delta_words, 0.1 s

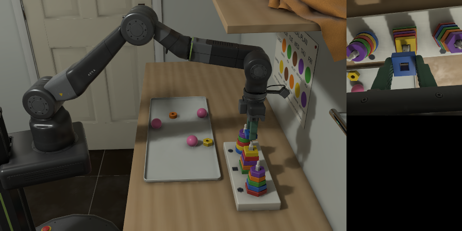R 230 646 1001, 0 100 0, 0 0 -100, 34. Base. Camera 1619, -1 50 87, 100 3 0

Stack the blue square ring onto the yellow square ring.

R right 3 down 1 near 4 tipaway 0 close 13 B500500500
